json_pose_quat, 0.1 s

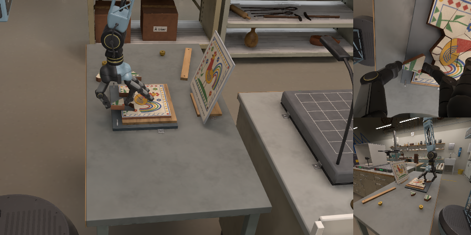R 485 140 63, 4 1 -100, 99 12 4, 48, tips 0 -37 176, 30 126 156, 0 35 178, -30 127 155. Base. Camera 350 -1277 1013, 21 79 -58, 98 -21 7
{"arm": {"position": [0.485, 0.140, 0.063], "rotation": [0.011, 0.664, 0.747, 0.015], "gripper": 0.048, "thumb": [0.000, -0.037, 0.176], "index": [0.030, 0.126, 0.156], "middle": [0.000, 0.035, 0.178], "ring": [-0.030, 0.127, 0.155]}, "base": [0.000, 0.000, 0.000]}

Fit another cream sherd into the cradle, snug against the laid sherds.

{"arm": {"position": [0.484, 0.140, 0.048], "rotation": [0.010, 0.666, 0.746, 0.015], "gripper": 0.034, "thumb": [0.000, -0.032, 0.175], "middle": [0.000, 0.028, 0.177]}}
